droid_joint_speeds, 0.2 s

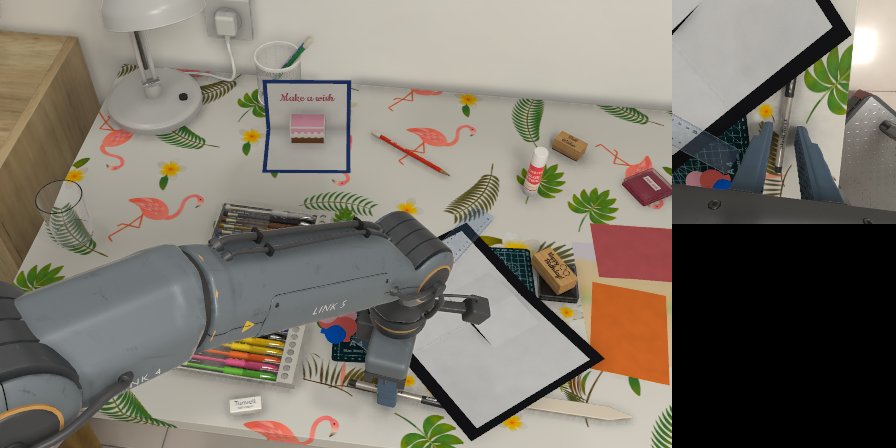R joints 6 11 111 0 58 54, 617 -55 774, 0 0 -100, -87 -49 0, 26. Torso joints 347. Camera 244 -326 1649, 45 45 -77, 70 -71 0

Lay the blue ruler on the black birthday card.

[0.00, 0.02, 0.04, 0.00, -0.06, 0.00, 0.79, 0.000]
